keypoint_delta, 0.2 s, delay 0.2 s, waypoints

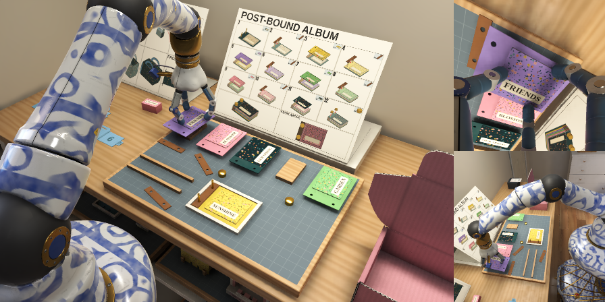R -96 577 871, 0 100 1, 62 -1 78, 64, tips 0 -39 146, 36 18 146, -36 19 146. Base. Camera 658, 0 63 78, 100 0 0

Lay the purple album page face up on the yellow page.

R530486427491499532507500468t500503499i491497498m510496498 B500500500
